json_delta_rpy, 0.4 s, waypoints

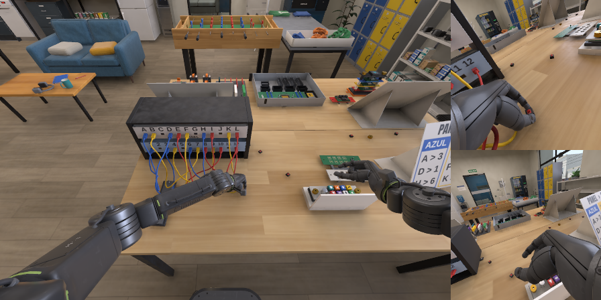R 441 -345 253, 49 58 -64, 76 -65 0, 12, tips 13 22 105, 13 56 105, 5 36 62, -8 34 55, -18 33 50. L 502 -79 22, -13 -31 -94, -93 37 1, 3, tips 13 -28 104, 13 -50 105, 6 -38 53, -8 -36 47, -18 -35 43. Base. Head 0 48. Camera 132 -2 690, 67 0 -75, 0 -100 0

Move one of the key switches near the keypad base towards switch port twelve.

{"right": {"position": {"x": 0.1, "y": -0.1, "z": 0.0}, "thumb": {"thumb_x": 0.2, "thumb_y": -0.2, "thumb_z": 0.3}, "index": {"index_x": 0.0, "index_y": 0.2, "index_z": -0.2}, "middle": {"middle_x": -0.4, "middle_y": 0.3, "middle_z": -0.2}, "ring": {"ring_x": 0.0, "ring_y": 0.0, "ring_z": 0.1}, "little": {"little_x": 0.6, "little_y": 0.2, "little_z": -0.7}}, "left": {"position": {"x": 0.1, "y": 0.8, "z": -9.8}, "rotation": {"roll": 0.0, "pitch": -0.1, "yaw": 0.1}, "grip": 0.07, "thumb": {"thumb_x": 0.1, "thumb_y": 1.2, "thumb_z": 0.0}, "index": {"index_x": 0.0, "index_y": -1.2, "index_z": 0.1}, "middle": {"middle_x": 0.0, "middle_y": 0.5, "middle_z": 0.3}, "ring": {"ring_x": -0.1, "ring_y": 0.0, "ring_z": 0.7}, "little": {"little_x": 0.3, "little_y": 0.0, "little_z": -0.1}}, "base": {"forward": 0.0, "left": -0.1, "turn_left": 0.0}}
